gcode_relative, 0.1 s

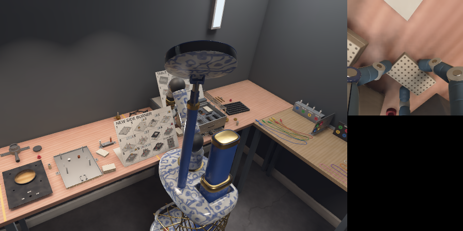R 490 -118 17, -1 0 -100, 99 15 -1, 48, tips 0 -32 146, 29 15 146, -28 15 146. Base. Camera -814 814 1202, 66 -49 -57, -55 -83 8

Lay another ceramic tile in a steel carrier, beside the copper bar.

G91 G1 X0.5 Y-0.1 Z4.8 A0.0 B0.0 C0.0 S33.4
